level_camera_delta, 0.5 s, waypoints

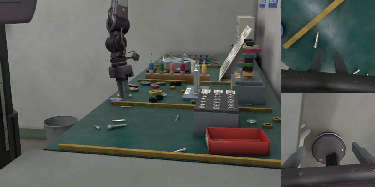R -489 307 808, 0 100 0, -99 0 -13, 110. L -69 342 1423, 13 99 -8, 56 -14 -82, 27. Base. Camera 1311, 0 23 97, 100 1 0

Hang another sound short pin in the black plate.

R500500500 L480519523518517503500 B500500500
